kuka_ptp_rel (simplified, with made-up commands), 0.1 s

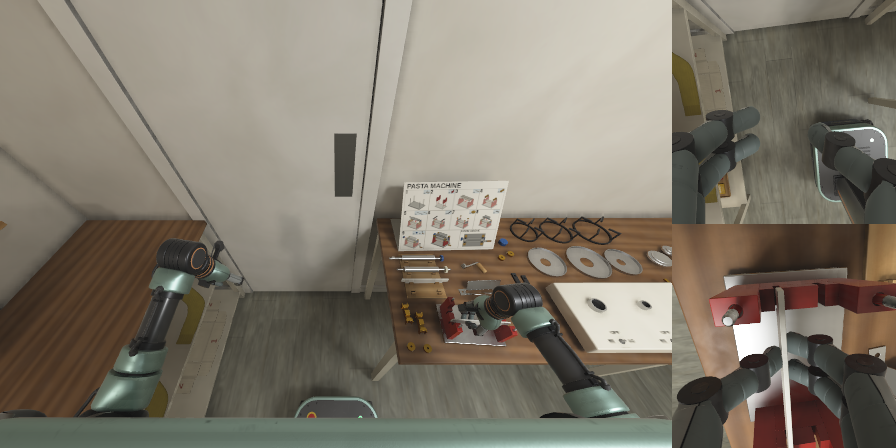R joints -14 38 100 36 -77 10, 376 -423 91, 12 -1 -99, 99 -7 12, 0, tips 0 -7 145, 12 7 146, -12 7 146. L joints -1 24 113 23 -96 90, 458 330 197, 24 0 -97, -16 -99 -4, 36, tips 0 27 146, 12 -26 147, -12 -26 147. Torso joints 945. Base. Head 0 49. Camera 130 -1 844, 65 0 -76, 0 -100 0

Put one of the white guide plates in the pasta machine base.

R: PTP_REL {A1 -0.03, A2 0.01, A3 -0.01, A4 0.01, A5 0.05, A6 -0.01}
R: GRIP(0.2)
L: GRIP(36.4)
